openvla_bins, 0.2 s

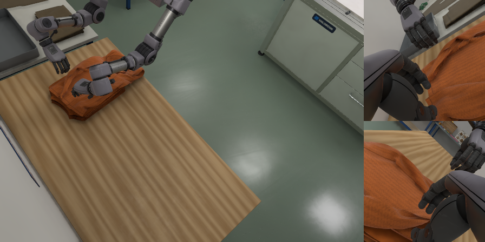R -629 -285 1504, -9 60 79, 77 54 -33, 34, tips 15 22 124, 23 71 125, 5 71 125, -13 71 122, -33 72 109. L -474 -133 1398, -30 45 84, 78 62 -6, 29, tips 15 -25 124, 22 -69 125, 5 -69 125, -13 -69 122, -33 -69 109. Base. Camera 1362, 16 -53 -84

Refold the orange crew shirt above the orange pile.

136 130 136 133 120 119 90 128 128 128 128 128 128 128 128 128 128 128 128 128 128 128 128 128 128 128 128 128 75 128 128 128 128 128 128 128 128 128 128 128 128 128 128 128 128 128 128
